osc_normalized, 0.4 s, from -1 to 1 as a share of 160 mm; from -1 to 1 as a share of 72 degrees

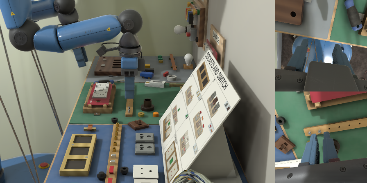R 463 -245 61, 0 0 -100, 1 100 0, 14. L 280 74 75, 26 0 -97, 0 -100 0, 54. Base. Camera 483 -1483 510, 0 94 -34, 100 0 1

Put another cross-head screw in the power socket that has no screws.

[0.025, -0.022, -0.026, 0.000, 0.000, 0.000, 0.71, 0.000, 0.000, 0.000, 0.000, 0.000, 0.000, -0.14, 0.000, 0.000, 0.000]
